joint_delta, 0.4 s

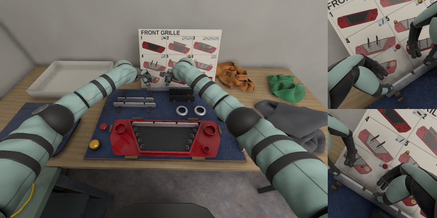R joints 74 14 -36 46 50 -60 61, 724 -16 70, 7 31 -95, 100 -2 6, 16, tips 12 25 104, 18 54 105, 3 54 106. L joints 73 29 -52 55 65 -49 58, 725 77 67, 9 -36 -93, -99 2 -11, 20, tips 12 -23 105, 18 -55 106, 4 -56 105. Torso joints 205. Base. Head 0 41. Camera 168 1 540, 62 0 -78, 0 -100 0

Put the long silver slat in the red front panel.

R498501499504497500504499t500501500i500500499m500500499 L499500499504496498506501t500500500 B500500500
